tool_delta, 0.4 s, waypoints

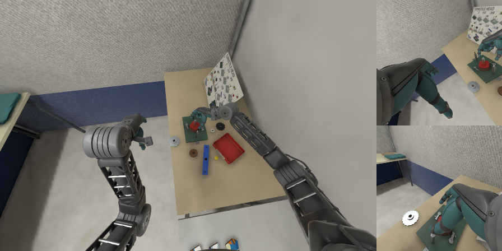R 46 659 361, -40 88 -26, -54 0 84, 45, tips 15 6 124, 15 88 126, 6 44 74, -10 41 66. L -182 468 203, 0 100 0, 15 0 -99, 96, tips 15 12 123, 21 -106 124, 4 -106 125, -13 -107 122. Base. Head -9 63. Camera 847, 0 89 46, 100 0 0

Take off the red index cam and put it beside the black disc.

R458541516495500508499t500500500m500500500r500500500 L500500500500500500500 B500500500 E500500
